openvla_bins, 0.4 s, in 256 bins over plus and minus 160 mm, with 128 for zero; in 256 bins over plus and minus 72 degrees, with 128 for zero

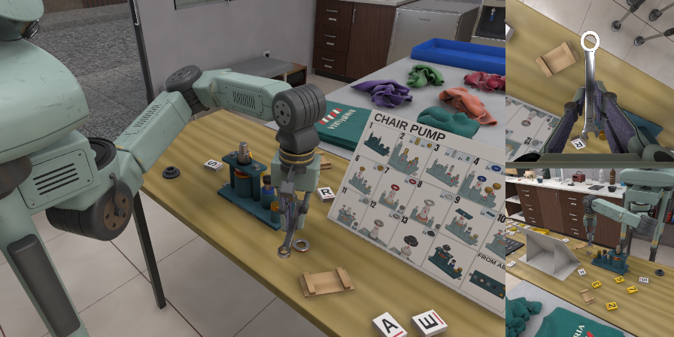R 83 104 729, 3 84 54, -95 -14 27, 16. Base. Camera 598, -2 -84 -54

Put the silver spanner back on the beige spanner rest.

143 144 119 129 152 144 19 128 128 128
